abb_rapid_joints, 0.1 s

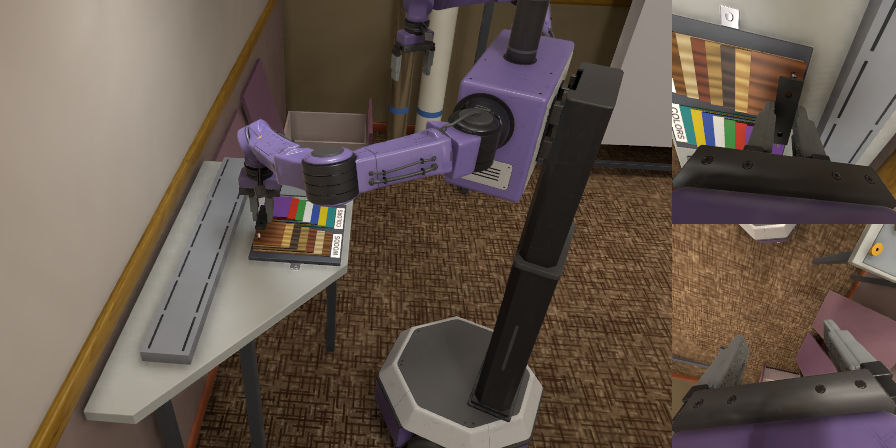R joints 155 73 35 129 74 105 -128, 383 -291 258, 0 0 -100, 62 79 1, 94. L joints 91 57 73 95 -66 -87 -3, 523 300 85, 1 0 -100, 92 40 0, 25. Torso joints 780. Base. Camera -114 1199 935, 34 -70 -63, -89 -45 2
T_ROB_R: MoveAbsJ [154.8,73.3,34.6,129.3,74.2,104.7,-127.6], vmax, fine, tool0;
T_ROB_R: g_MoveTo 94.0;
T_ROB_L: MoveAbsJ [90.8,57.0,72.7,95.0,-65.8,-87.0,-2.8], vmax, fine, tool0;
T_ROB_L: g_MoveTo 24.7;
Set_torso [780.3];
Set_base [0.0,0.0,0.0];

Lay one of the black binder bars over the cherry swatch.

T_ROB_R: MoveAbsJ [154.9,73.3,34.6,129.3,74.1,104.8,-127.7], vmax, fine, tool0;
T_ROB_L: MoveAbsJ [90.4,58.4,72.3,94.4,-66.2,-86.4,-6.2], vmax, fine, tool0;
T_ROB_L: g_MoveTo 16.8;
Set_base [0.2,0.0,0.0];
